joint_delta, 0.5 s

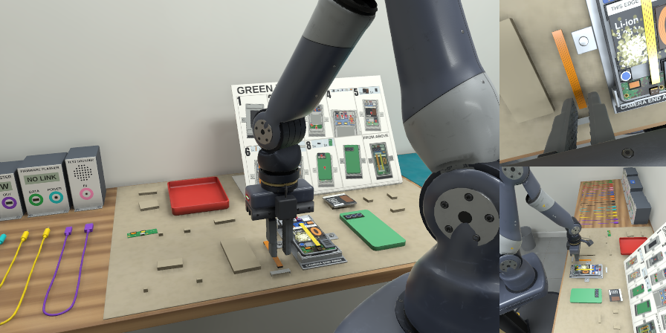R joints -3 30 117 1 34 29, 372 17 32, -1 1 -100, -46 -89 0, 15. Torso joints 469. Base. Camera -87 488 427, 71 -62 -34, -67 -74 -3

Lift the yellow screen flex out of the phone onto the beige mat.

R651535377516654338497
